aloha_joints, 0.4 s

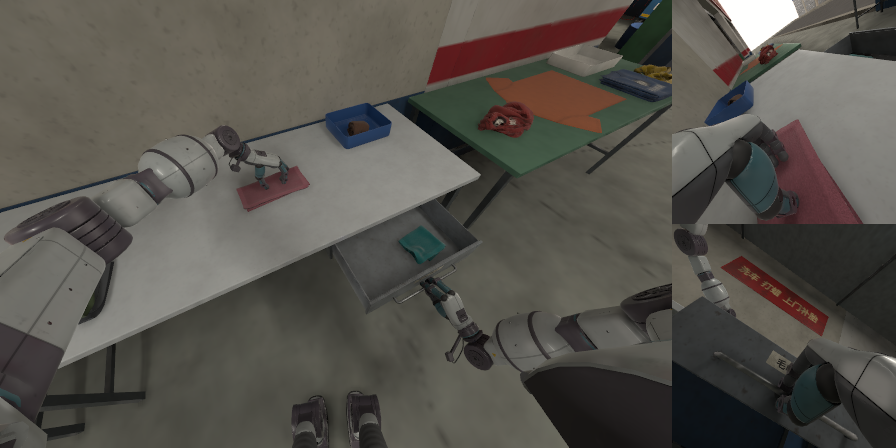R joints 50 58 -121 83 -98 -94 162, 417 -369 679, 85 34 -41, 38 15 91, 0, tips 22 51 152, 30 64 154, 6 62 153. L joints 78 32 -71 58 99 -54 -55, 857 179 832, 1 -1 -100, -41 91 -1, 51, tips 22 -22 153, 30 -94 154, 6 -94 155. Torso joints 523. Base. Head -6 54. Camera 156 -7 1487, 58 -6 -81, -10 -100 0
[1.366, 0.560, -1.244, 1.005, 1.726, -0.941, -0.961, 0.43, 0.022, -0.022, 0.153, 0.030, -0.094, 0.154, 0.006, -0.094, 0.155, 0.873, 1.013, -2.108, 1.443, -1.706, -1.643, 2.826, 0.00, 0.022, 0.051, 0.152, 0.030, 0.064, 0.154, 0.006, 0.062, 0.153, 0.523, 0.000, 0.000, 0.000, -0.100, 0.951]

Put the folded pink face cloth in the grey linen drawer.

[1.354, 0.552, -1.239, 0.989, 1.726, -0.935, -0.976, 0.43, 0.021, -0.023, 0.153, 0.030, -0.093, 0.154, 0.006, -0.094, 0.155, 0.874, 1.016, -2.108, 1.446, -1.707, -1.643, 2.822, 0.00, 0.028, 0.083, 0.137, 0.029, 0.041, 0.143, 0.007, 0.057, 0.150, 0.523, 0.000, 0.000, 0.000, -0.097, 0.949]
